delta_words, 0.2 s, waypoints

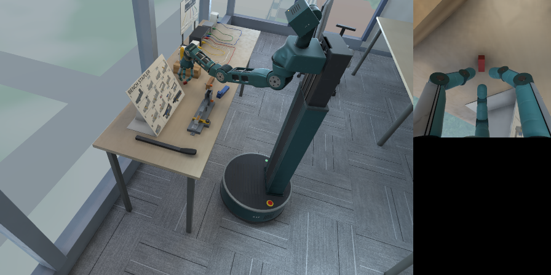R -85 975 1484, -13 98 -11, 18 -9 -98, 28, tips 0 -22 153, 19 11 153, -19 11 153. Base. Camera 1024, 5 72 69, 100 -7 0

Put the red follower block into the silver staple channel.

R left 1 down 26 away 2 tipaway 0 open 1t500500500i500500500m500500500 B500500500
